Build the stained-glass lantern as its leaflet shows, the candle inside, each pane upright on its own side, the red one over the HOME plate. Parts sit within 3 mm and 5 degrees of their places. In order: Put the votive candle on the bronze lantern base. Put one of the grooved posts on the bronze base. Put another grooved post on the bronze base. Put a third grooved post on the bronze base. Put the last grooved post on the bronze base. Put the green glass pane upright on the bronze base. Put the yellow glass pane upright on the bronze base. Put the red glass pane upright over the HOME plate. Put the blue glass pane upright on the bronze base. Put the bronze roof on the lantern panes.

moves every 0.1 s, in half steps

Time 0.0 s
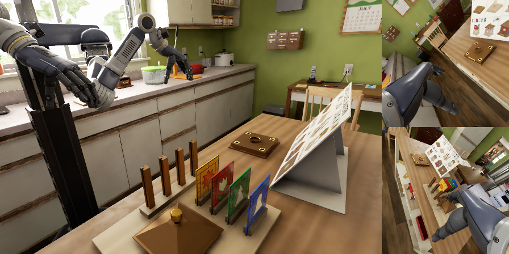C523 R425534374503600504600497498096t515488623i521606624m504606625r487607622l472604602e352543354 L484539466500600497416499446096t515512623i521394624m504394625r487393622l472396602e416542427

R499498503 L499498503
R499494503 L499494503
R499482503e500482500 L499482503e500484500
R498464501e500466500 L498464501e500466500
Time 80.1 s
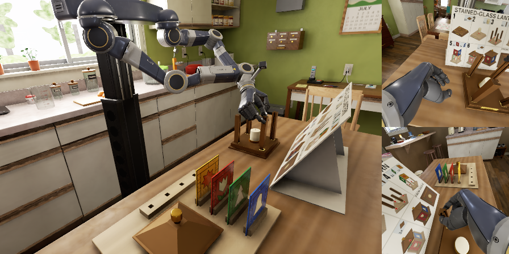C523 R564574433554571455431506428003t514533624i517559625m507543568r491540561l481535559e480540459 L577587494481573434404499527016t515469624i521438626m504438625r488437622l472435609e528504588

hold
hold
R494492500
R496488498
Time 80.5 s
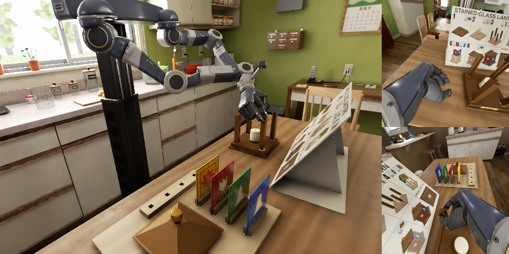C523 R563573433554571455431506428003t514533624i517559625m507543568r491540561l481535559e480540459 L577587494482573434404499527016t515469624i521438626m504438625r488437622l472435609e528504588

R497488497
hold
hold
R496496501
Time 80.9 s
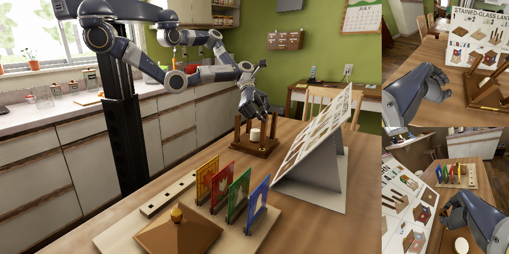C523 R563572433554571455431506428003t514533624i517559625m507543568r491540561l481535559e480540458 L577587494481573434404499527016t515469624i521438626m504438625r488437622l472435609e528504588

hold
hold
hold
R496498498499498499500
R497500500497498500500
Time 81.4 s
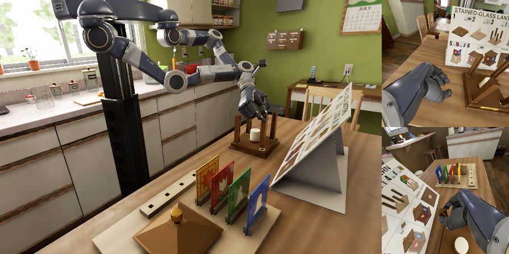C523 R563572433555571455432506427003t514533624i517559625m507543568r491540561l481535559e480540458 L577587494481573434404499527016t515469624i521438626m504438625r488437622l472435609e528504588

R497504500496500501500
R497504500
R497506500
R496508498
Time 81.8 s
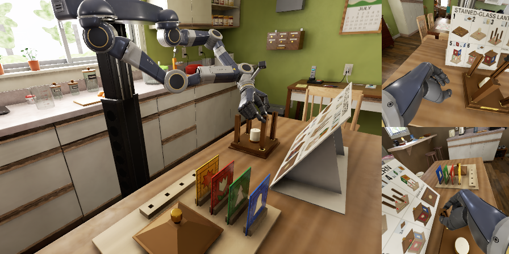C523 R564573433554570453432504427003t514533624i517559625m507543568r491540561l481535559e480540459 L577587494481573434404499527016t515469624i521438626m504438625r488437622l472435609e528504588

R496508498
R496508498
R496506501
R496506501
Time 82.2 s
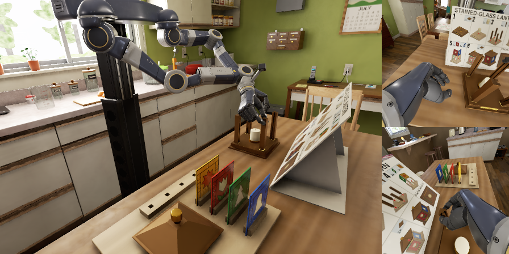C523 R564575433554570454432505427003t514533624i517559625m507543568r491540561l481535559e480540459 L577587494481573434404499527016t515469624i521438626m504438625r488437622l472435609e528504588

R496508498
R496506498
R496502498
R496500498
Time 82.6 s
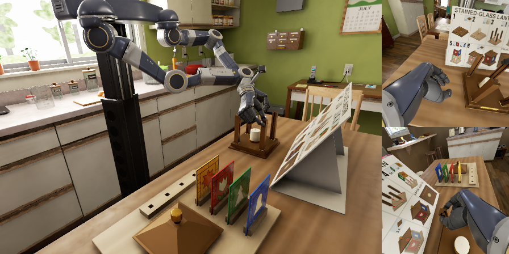C523 R564577433554570453432505427003t514533624i517559625m507543568r491540561l481535559e480540459 L577587494481573434404499527016t515469624i521438626m504438625r488437622l472435609e528504588

hold
hold
Rt503520493i503476489m500500501l500500501
Rt503512497i501492498m499498510
Rt501490502i500519503m498508534r500500501l500501501
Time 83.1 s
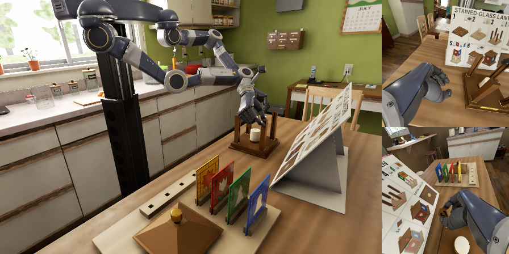C523 R564577433554570454432505427004t515532624i518559626m506543571r490541561l481535560e480540459 L577587494481573434404499527016t515469624i521438626m504438625r488437622l472435609e528504588

Rt499464501i502533502m499536552r500500502l499502500
Rt498460499i504542498m500559545r499500504l499503499
Rt500465497i506529497r499501503l499502500
Ri504516496r500500502
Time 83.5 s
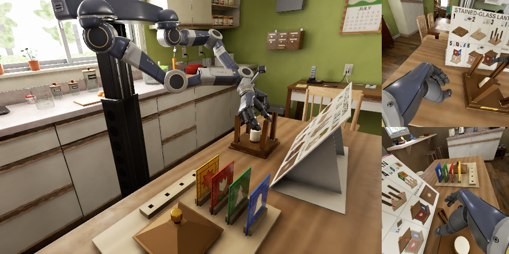C523 R564577433554570454432505427085t514496625i521599626m505593626r490541564l479537559e480540459 L577587494481573434404499527016t515469624i521438626m504438625r488437622l472435609e528504588

Ri502507498m501514499r500500502l500501500
Ri501503499l500501500
hold
Rl500501500
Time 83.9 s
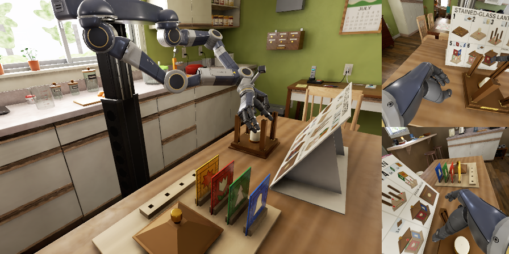C523 R564577433554570454432505427096t515488623i524606624m506606625r490541566l479538560e480540459 L577587494481573434404499527016t515469624i521438626m504438625r488437622l472435609e528504588

hold
hold
hold
hold
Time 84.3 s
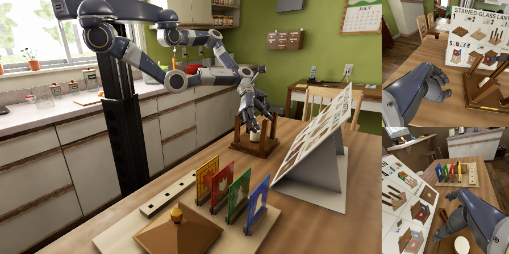C523 R564577433554570454432505427096t515488623i524606624m506606625r490541566l479539560e480540459 L577587494481573434404499527016t515469624i521438626m504438625r488437622l472435609e528504588

hold
hold
hold
hold
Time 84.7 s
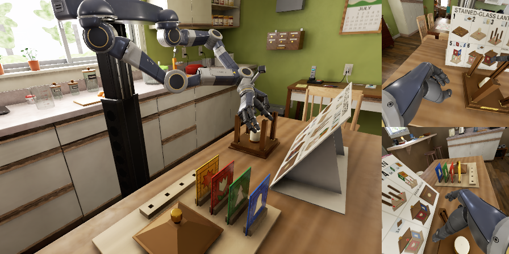C523 R564577433554570454432505427096t515488623i524606624m506606625r490541566l479539560e480540459 L577587494481573434404499527016t515469624i521438626m504438625r488437622l472435609e528504588

hold
R495476497500498500500t500508501i500488501m500491500
R492454491501496501500t500511501i500484501m500487500
R483446472504486504500t500512501i500486501m500487501
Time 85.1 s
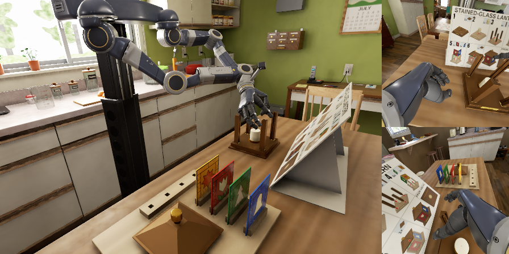C523 R563572432555570455433505426087t515495624i524595625m506599625r490541566l479539560e479541458 L577587494481573434404499527016t515469624i521438626m504438625r488437622l472435609e528504588

R476452455507476510500t500512500i500488500m500487500
R470466446508470512500t500512500i500488500m500488500
R469480445506468513500t500513500i500489500m500488500
R472490445505466514500t500512500i500488500m500488500
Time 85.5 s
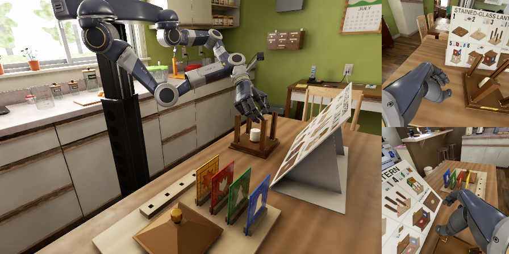C523 R558565422556577471449504414058t515509624i524580625m506584625r490541566l479539560e471551448 L577587494481573434404499527016t515469624i521438626m504438625r488437622l472435609e528504588

R473494446505466514500t500511500i500488500m500488500
R473496446505468514500t500510500i500489500m500488500
R473498446503468516500t500509500i500494500m500493500
R475500445503468516500t500508500i500497500m500495500
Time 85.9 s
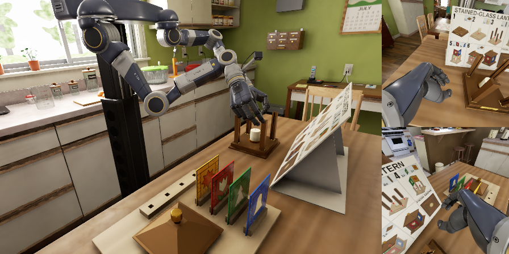C523 R552565412552584487472503404032t515522625i524568626m506570625r490541566l479539560e463557441 L577587494481573434404499527016t515469624i521438626m504438625r488437622l472435609e528504588

R475500445503468516500t500503500m500497500
R475500445501468516500t500499500i500499500m500499500
R476500446498466515500t500504499i500497499m500497499r500500499l500500499
R477500448498466515500t500502500i500499500m500499500r500499500l501500500
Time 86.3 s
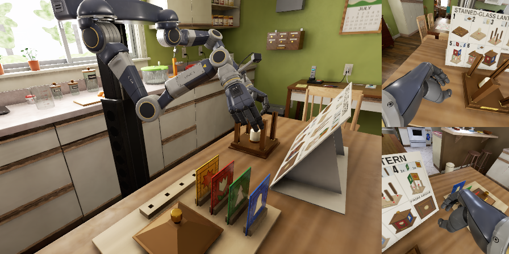C523 R547565400543590500497502400027t515525624i524566625m506567625r490541566l478539560e458559435 L577587494481573434404499527016t515469624i521438626m504438625r488437622l472435609e528504588

R476500446499468517500t500505499i500498499m500498499
R476500446498468515500t501507498i499497499m500497499r500500497l501501498
R477500448496466514500t500499500i500501500m500501500r500501500l500501500
R477502448495468515500t500498501m500501501r500500501
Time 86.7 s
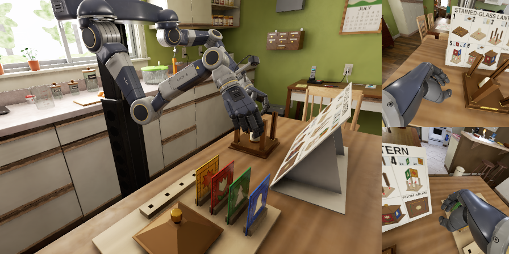C523 R542566389531595508521501402018t516531623i523563624m506564624r490540564l479540558e456559429 L577587494481573434404499527016t515469624i521438626m504438625r488437622l472435609e528504588

R476500446495468515500r500500502l500500501
R477500448494468514500
R477498448492466515500
R477498448491466514500
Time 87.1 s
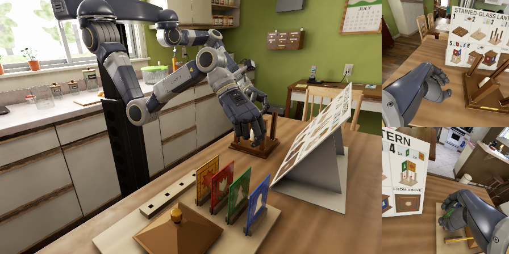C523 R537566378517598509545501411024t515527624i524566625m506566625r490540566l479540559e455557423 L577587494482573434404499527016t515469624i521438626m504438625r488437622l472435609e528504588

R477500448489468512500
R477500451489468512500
R477500451489468512500e489486464
R476504446490470509500
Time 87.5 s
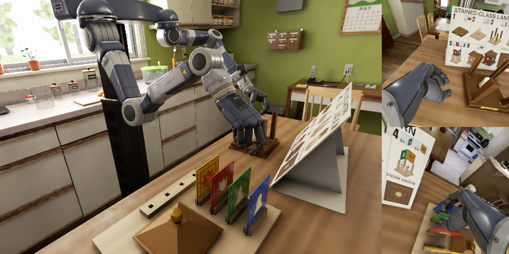C523 R532566367505600505565500424024t515527624i524566625m506566625r490540566l479540559e453555416 L577587494482573434404499527016t515469624i521438626m504438625r488437622l472435609e528504588

R473508443490472509500
R480516456494482505500
R486518472497492503500
R492514488
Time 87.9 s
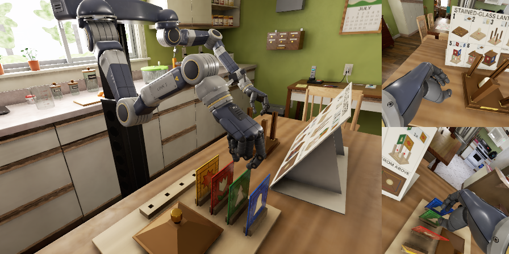C523 R528570357500600500575500434024t515527624i524566625m506566625r490540566l479540559e450553412 L577587494482573435404499527016t515469624i521438626m504438625r488437622l472435609e528504588

R496506496
R497500500499500499500
hold
hold
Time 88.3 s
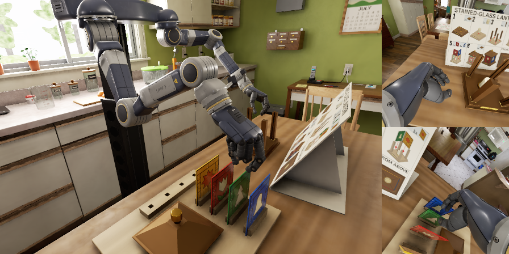C523 R528570356500600499575499434024t515527624i524566625m506566625r490540566l479540559e450554412 L577587494482573434404499527016t515469624i521438626m504438625r488437622l472435609e528504588

R497500500
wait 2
R499500501
R500500503
hold
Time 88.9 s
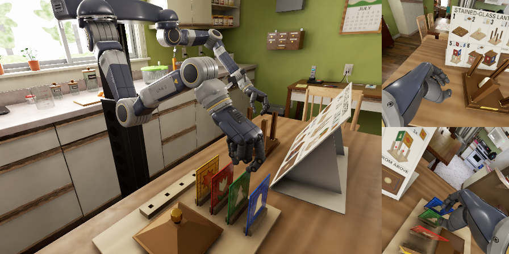C523 R528571356500600500575499434024t515527624i524566625m506566625r490540566l479540559e450554412 L577587494482573434404499527016t515469624i521438626m504438625r488437622l472435609e528504588

hold
hold
R496518498t500506500i500496500m500495500
R496538498501500501500
R496544498t500506500i500496500m500495500
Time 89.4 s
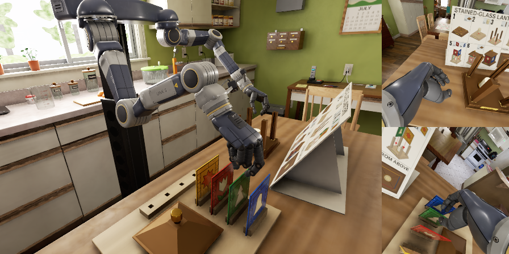C523 R528575356500600500575500434017t515531625i524563625m506563625r490540566l479540559e449555413 L577587494482573434404499527016t515469624i521438626m504438625r488437622l472435609e528504588

R497538500t500505500i500496500m500495500
R499522501t500505500i500496500m500495500
Rt500505500i500495500m500495500
Rt500505500i500495500m500495500
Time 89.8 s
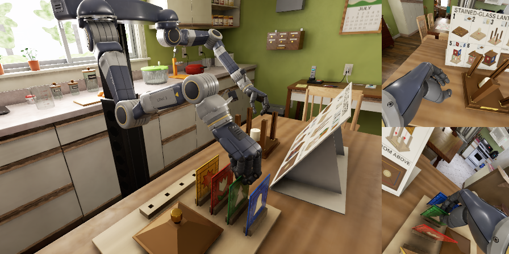C523 R528580356500600500575500434006t515537625i524559625m506557626r490540566l479540559e448556414 L577587494482573434404499527016t515469624i521438626m504438625r488437622l472435609e528504588

Rt500505500i500495500m500495500
Rt500505500i500495500m500495500
Rt500501499i500495500m500499499
Rt501512496i499496498m500495497r500500499
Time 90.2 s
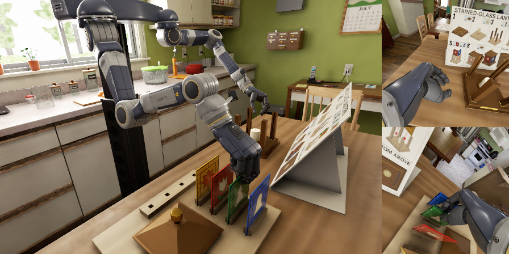C523 R528580356500600500575500434000t515539625i524554626m506554626r490540566l479540559e448556414 L577587494482573434404499527016t515469624i521438626m504438625r488437622l472435609e528504588

Rt502523490i498492496m499490494r500500497l500500498
Rt503531486i497489494m499486493
Ri497488494r500500497l501500497
Rm498486492r500500498l502497500
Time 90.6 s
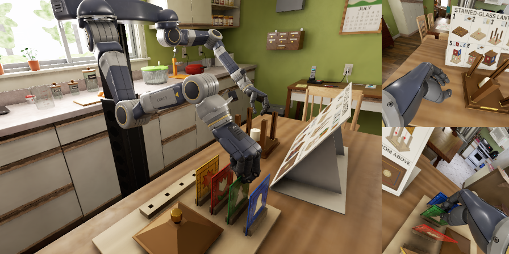C523 R528580356500600500575500434000t516541624i524554625m509553625r490540563l479540557e448556414 L577587494482573434404499527016t515469624i521438626m504438625r488437622l472435609e528504588

Rl502498500
Rm496486492l502498501
R497498500m496488494l502498502
hold
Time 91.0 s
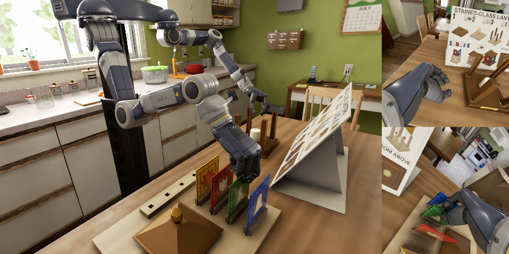C523 R528580356500600500575500434000t516541624i524554625m509553625r490540562l480537558e448556414 L577587494482573434404499527016t515469624i521438626m504438625r488437622l472435609e528504588

hold
hold
hold
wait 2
R497478500
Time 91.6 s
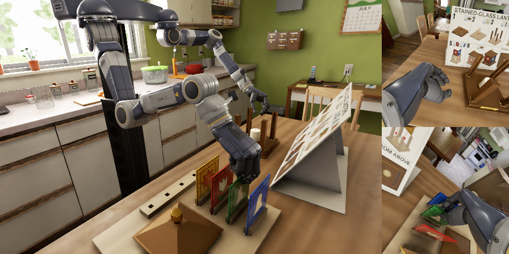C523 R528580356500600500575500434000t515542624i524554625m507554626r490540562l481536559e448556414 L577587494482573434404499527016t515469624i521438626m504438625r488437622l472435609e528504588

R497458503
R505440512501498499500
R514434525500494500500
R525432542499482499500
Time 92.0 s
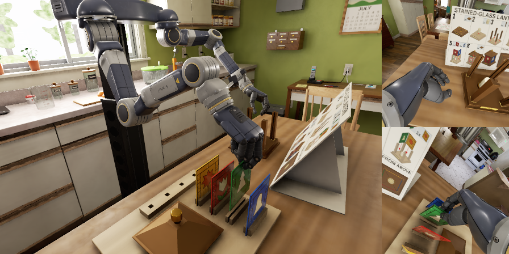C523 R529569359500600500577500436000t515542624i524554625m507554626r490540562l481536559e451553412 L577587494482573435404499527016t515469624i521438626m504438625r488437622l472435609e528504588

R534436561499472499500
R537444569499466499500
R536452567499464499500
R536458567501464499500
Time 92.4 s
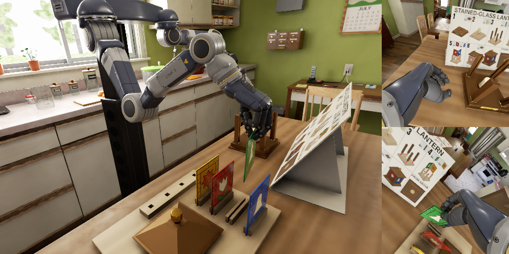C523 R538557372501600499590499456000t515542624i524554625m507554626r490540562l481536559e456550411 L577587494482573434404499527016t515469624i521438626m504438625r488437622l472435609e528504588

R537462569501464499500
R536464570500464497500
R534466571500464497500
R533466573500464497500
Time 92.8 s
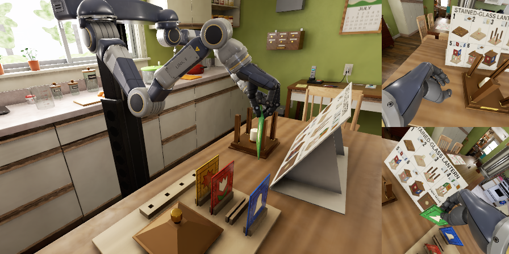C523 R546549388502600499598497482000t515542624i524554625m507554626r490540562l481536559e462545412 L577587494482573434404499527016t515469624i521438626m504438625r488437622l472435609e528504588

R530470575500464497500
R528472577500464497500
R528474577501464499500
R527478578501464499500
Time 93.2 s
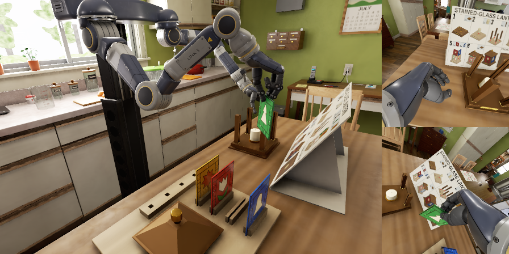C523 R554543404504600500600496509000t515542624i524554625m507554626r490540562l481536559e468541414 L577587494482573434404499527016t515469624i521438626m504438625r488437622l472435609e528504588

R525480579500464497500
R522482582500464497500
R521482583501464499500
R520486582501464499500
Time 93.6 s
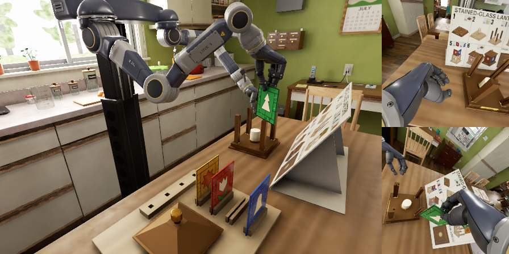C523 R560540422504600501593496536000t515542624i524554625m507554626r490540562l481536559e474537418 L577587494482573434404499527016t515469624i521438626m504438625r488437622l472435609e528504588

R520488582500464497500
R518490583502464496500
R515492583503464497500
R514496584501464499500
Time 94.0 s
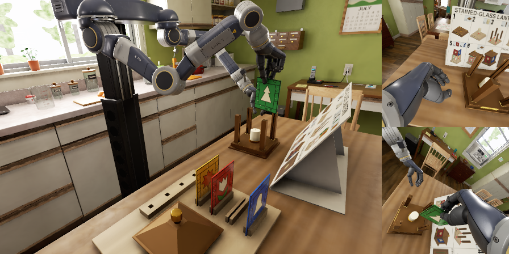C523 R565538441505600503580494560000t515542624i524554625m507554626r490540562l481536559e480532424 L577587494482573434404499527016t515469624i521438626m504438625r488437622l472435609e528504588

R514498584501466499500
R512504586501470499500
R511512581501476499500
R507518558501486499500
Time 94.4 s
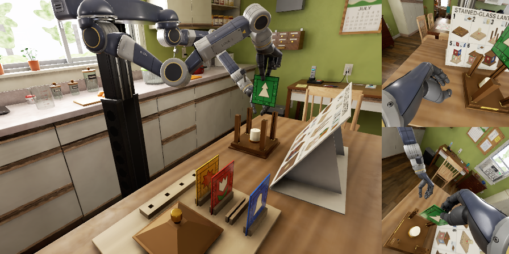C523 R568539460504600505564493577000t515542624i524554625m507554626r490540562l481536559e485528431 L577587494482573434404499527016t515469624i521438626m504438625r488437622l472435609e528504588

R504518531
R499512511
R497504503501500499500
hold
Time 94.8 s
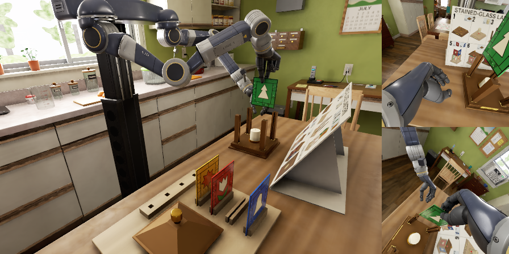C523 R570542464505600506562493578000t515542624i524554625m507554626r490540562l481536559e485528433 L577587494481573434404499527016t515469624i521438626m504438625r488437622l472435609e528504588

hold
hold
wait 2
R495498497
hold
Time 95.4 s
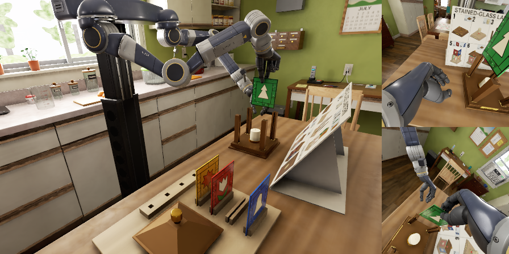C523 R569542464505600506562492578000t515542624i524554625m507554626r490540562l481536559e485529433 L577587494481573434404499527016t515469624i521438626m504438625r488437622l472435609e528504588

hold
hold
R494498500499500499500
R494502500496500498500
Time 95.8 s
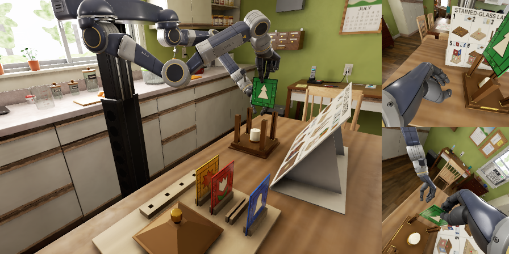C523 R569543464505600505562493578000t515542624i524554625m507554626r490540562l481536559e485529433 L577587494481573434404499527016t515469624i521438626m504438625r488437622l472435609e528504588

R494504500496500498500
R494506500495500497500
R493506498495502497500
R493508498
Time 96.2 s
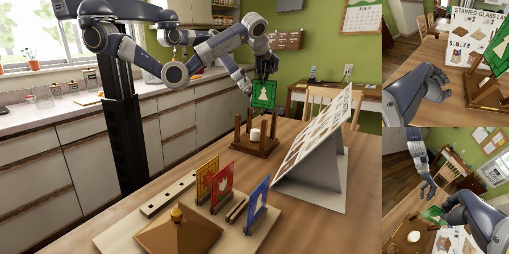C523 R569544464507600501563495578000t515542624i524554625m507554626r490540562l481536559e484531433 L577587494481573434404499527016t515469624i521438626m504438625r488437622l472435609e528504588

R496508498
R496508498
R496508498
R497508500e499498493
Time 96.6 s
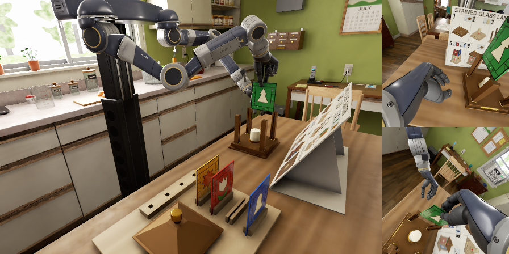C523 R569547464507600501563495578000t515542624i524554625m507554626r490540562l481536559e483532433 L577587494481573434404499527016t515469624i521438626m504438625r488437622l472435609e528504588

R497506500e500498494
R496506498
R496506498
hold
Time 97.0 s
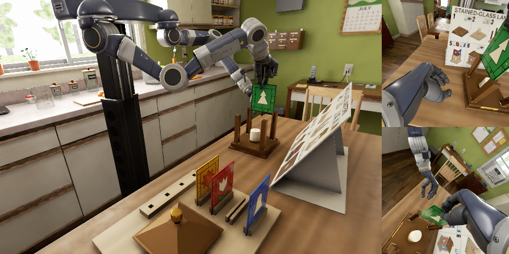C523 R569548464507600501563495578000t515542624i524554625m507554626r490540562l481536559e483533433 L577587494481573434404499527016t515469624i521438626m504438625r488437622l472435609e528504588

hold
hold
R497524500
R497550500
R496568498
